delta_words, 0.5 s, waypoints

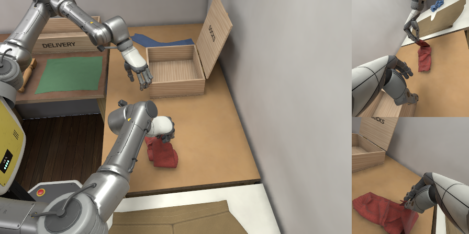R -43 771 573, 0 98 21, 95 -7 30, 0, tips 17 39 135, 26 53 136, 6 54 137, -11 52 131. L -155 747 826, 0 100 0, -75 0 66, 53, tips 13 -16 134, 24 -85 135, 7 -85 135, -12 -86 132. Base. Camera 1697, 1 76 65, 100 -1 0

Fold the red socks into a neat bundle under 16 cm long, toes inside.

R left 20 down 46 away 64 tipnear 13 ccw 7 tipright 4t502516495i497492496m500494497r500501500 L left 1 away 2 cw 1 open 1i500500500m500500500r500500500 B500500500
